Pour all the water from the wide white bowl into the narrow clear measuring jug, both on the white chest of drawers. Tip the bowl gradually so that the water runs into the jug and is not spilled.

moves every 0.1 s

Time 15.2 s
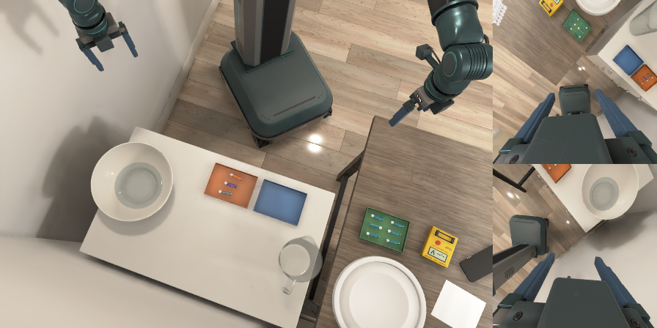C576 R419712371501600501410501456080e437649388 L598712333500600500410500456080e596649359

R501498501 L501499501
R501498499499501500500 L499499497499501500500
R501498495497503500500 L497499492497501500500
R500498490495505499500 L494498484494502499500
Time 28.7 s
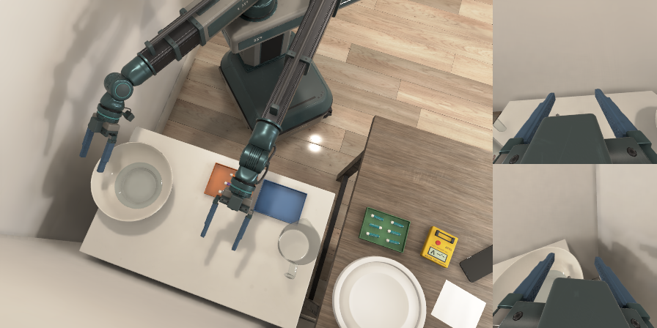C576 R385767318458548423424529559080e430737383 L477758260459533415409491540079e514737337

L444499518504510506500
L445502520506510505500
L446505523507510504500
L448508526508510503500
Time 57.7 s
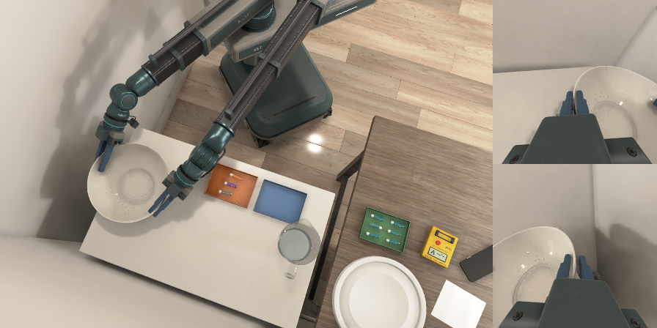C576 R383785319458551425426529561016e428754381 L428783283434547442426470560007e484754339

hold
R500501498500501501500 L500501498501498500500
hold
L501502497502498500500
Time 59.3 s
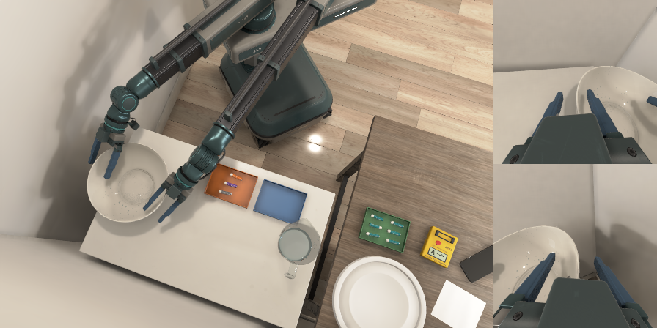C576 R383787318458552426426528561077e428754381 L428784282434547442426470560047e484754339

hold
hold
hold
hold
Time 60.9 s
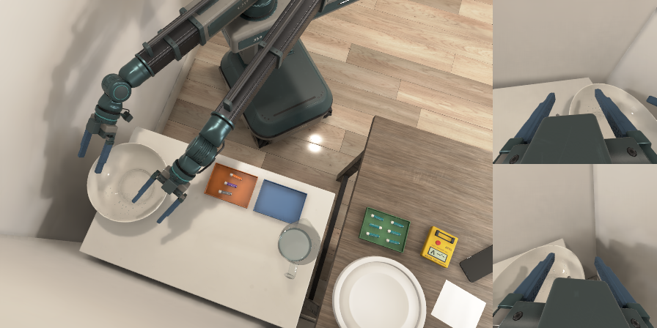C576 R383767318457550425426528561080e428735382 L428764282433546441426470560079e484735340

R501474501e498478500 L500474501e499478499
R501478501e497478498 L500478501e498478498
R501485501501500499500e497484498 L501486501e498484498
hold
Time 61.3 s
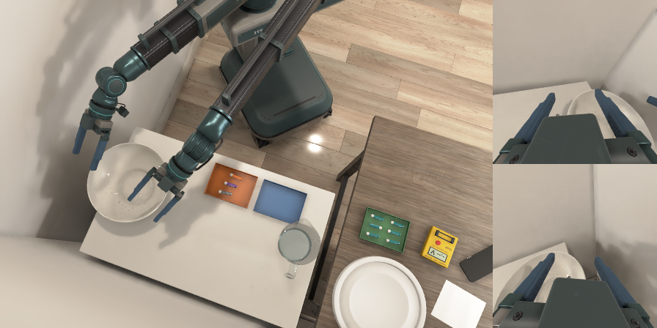C576 R383759318458551425426528561080e428726381 L428756282434547442426470560079e484726340

hold
L500498500
hold
hold
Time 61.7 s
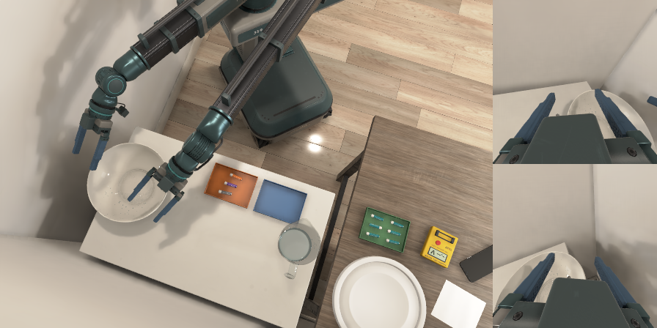C576 R383759318458551425426528561080e428726382 L428756282434547442426470560079e484726340

hold
hold
hold
hold
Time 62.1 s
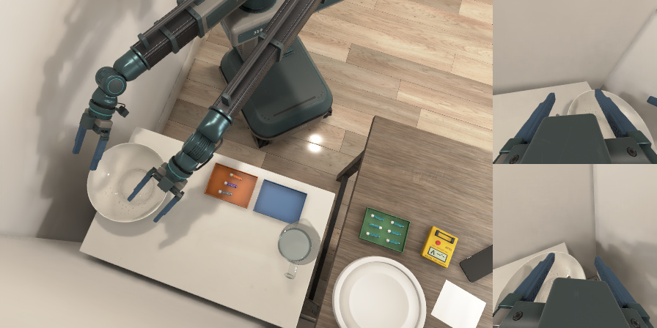C576 R383759318458551425426528561080e428726382 L428756282434547442426470560079e484726340

L501498501
hold
hold
hold
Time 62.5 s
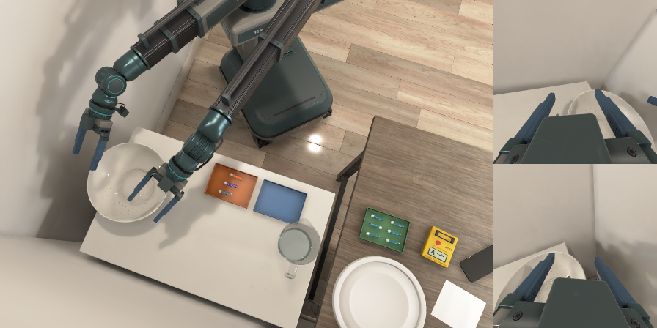C576 R383759318458551425426528561080e428726382 L428756282434547442426470560079e484726340

hold
hold
hold
hold
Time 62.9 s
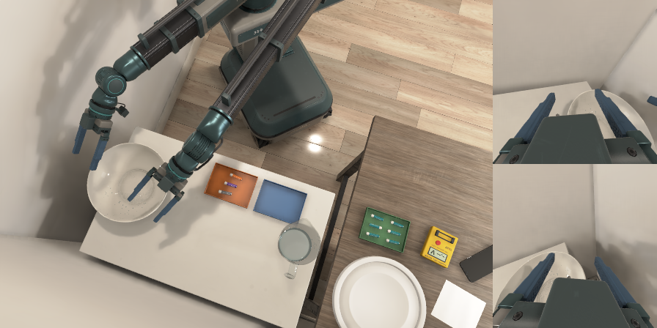C576 R383759318458551425426528561080e428726382 L428756282434547442426470560079e484726340

done
